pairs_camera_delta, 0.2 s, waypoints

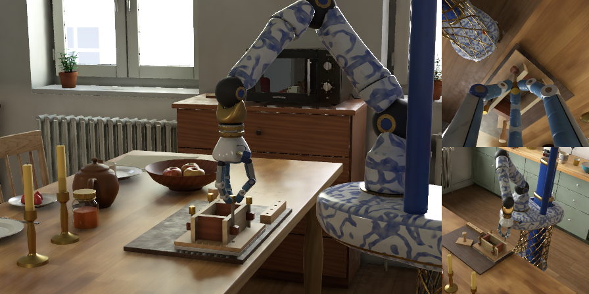R 27 120 1717, 2 98 19, -98 -2 17, 10, tips 0 -14 146, 11 6 146, -11 6 146. Base. Camera 586, -1 -98 -19

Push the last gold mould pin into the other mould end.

position x=+0 y=+15 z=+3 rotation rx=+0.2 ry=-0.1 rz=+0.8 grip=-10 thumb thumb_x=+0 thumb_y=+15 thumb_z=-8 index index_x=-17 index_y=-12 index_z=-12 middle middle_x=+18 middle_y=-10 middle_z=-12 | base forward=+1 left=+0 turn_left=+0.0
